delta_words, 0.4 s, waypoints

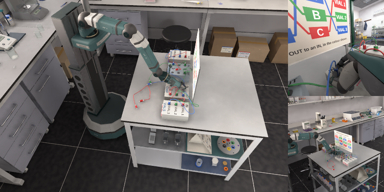R 257 1132 1050, 75 62 23, 37 -11 -92, 0, tips 20 36 105, 19 57 109, 6 45 63. Base. Camera 1173, -4 76 65, 100 5 0

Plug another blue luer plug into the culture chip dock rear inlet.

R left 4 down 7 away 2 tipaway 0 open 1t500514492i503484489m500500500 B500500500
